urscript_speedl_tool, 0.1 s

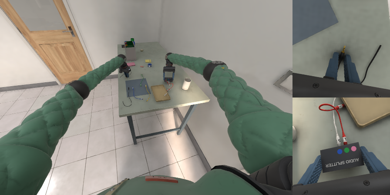R 226 584 824, -2 82 -58, -100 0 3, 80. L -210 607 913, 8 98 17, -89 0 45, 14. Camera 620, 0 72 69, 100 0 0

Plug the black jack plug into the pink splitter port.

speedl(in_tool([0.000, 0.000, 0.000, 0.00, 0.00, 0.00]), a=5) # right
rq_move(94) # right
speedl(in_tool([0.000, 0.000, 0.000, 0.00, 0.00, 0.00]), a=5) # left
rq_move(255) # left
